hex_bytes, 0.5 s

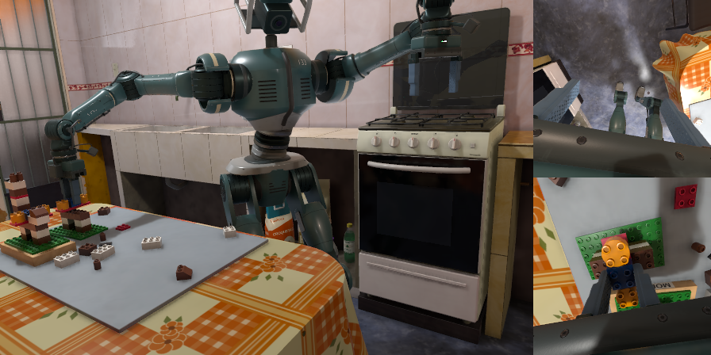R -602 300 1133, -1 100 0, 87 0 -49, 30. L 402 37 972, 0 100 0, -93 0 -37, 110. Base. Camera 411, -1 23 97, 100 6 0

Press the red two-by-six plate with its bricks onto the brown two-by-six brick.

8017FF89A7E4803803FFF800800800800800800000800800800
